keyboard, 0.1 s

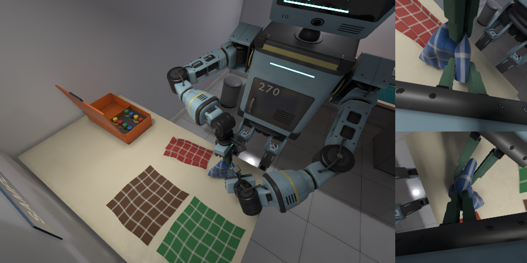R 177 672 440, 27 95 -13, -60 6 -80, 7. L 200 714 405, -4 56 83, 99 -10 12, 22. Base. Camera 831, 4 74 67, 100 -6 0

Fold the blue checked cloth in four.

R> x1 L> x10
